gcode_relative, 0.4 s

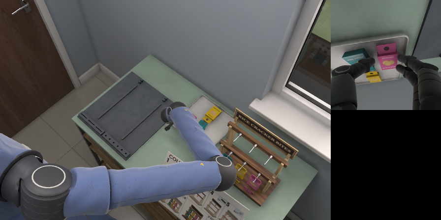R 822 -256 44, 49 -8 -87, 38 92 13, 56, tips 0 -40 176, 15 39 178, -15 39 178. Base. Camera 19 -694 1620, 43 31 -85, 52 -85 -4

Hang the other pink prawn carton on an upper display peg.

G91 G1 X-2.8 Y-9.7 Z-0.1 A0.0 B0.0 C0.0 S58.5
